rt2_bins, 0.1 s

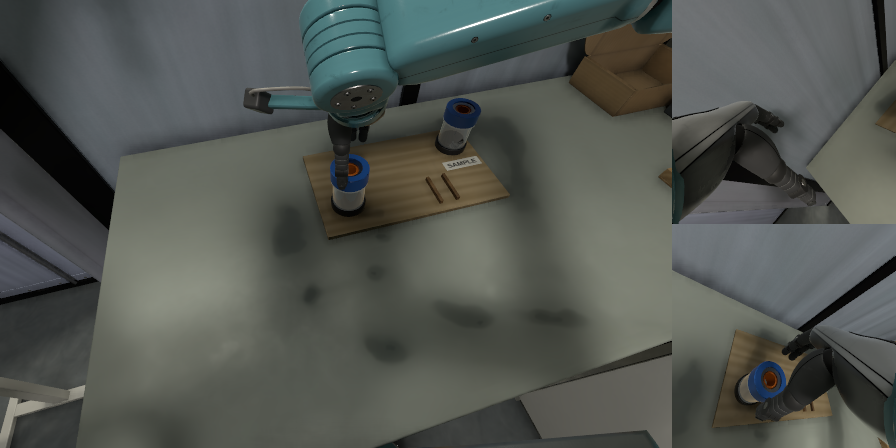R 514 -48 963, -1 -1 -100, 96 -30 -1, 85, tips 15 -4 124, 21 96 126, 4 97 125. L 527 252 1263, 0 0 -100, -100 0 0, 96, tips 15 12 123, 21 -106 124, 4 -106 125. Camera 170 -5 1279, 57 -4 -82, -7 -100 0

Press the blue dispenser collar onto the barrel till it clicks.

0 124 126 141 128 128 128 30 128 128 128 128 128 128 128 128 128 128 128 128 128 128 128 0 128 128 128 128 128 128 128 128 128
